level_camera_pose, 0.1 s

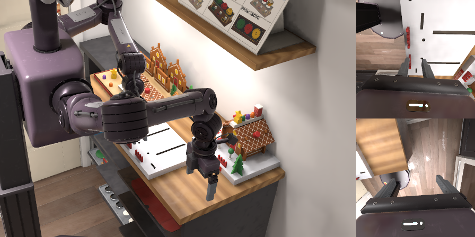R 121 977 1014, 0 100 0, 45 0 -89, 110. L -76 1087 1340, 13 97 -20, 88 -2 48, 32. Base. Camera 1169, 3 59 80, 100 -6 0
R530744504500600500545500411110 L481772585513597480588498548032 B500500500

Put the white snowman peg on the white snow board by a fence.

L480771598509598483593498536032
